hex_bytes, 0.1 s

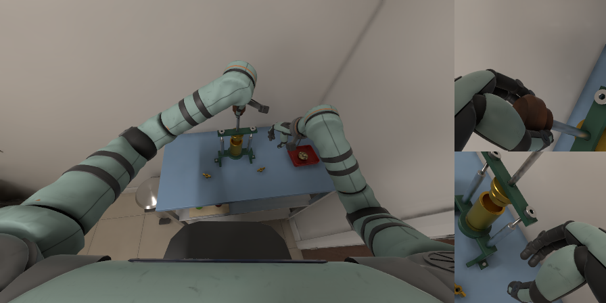R 182 450 353, 0 100 0, -45 0 89, 29, tips 13 19 104, 20 60 105, 5 61 105. L 40 360 422, -9 99 11, -23 9 -97, 27, tips 13 -18 104, 20 -59 105, 5 -57 105. Base. Camera 684, 0 82 57, 100 0 0

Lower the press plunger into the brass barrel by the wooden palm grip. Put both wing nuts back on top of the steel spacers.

804806800800800800A348008008008008008008008008007FA802800800800800D92800800800800800800800800800800800800
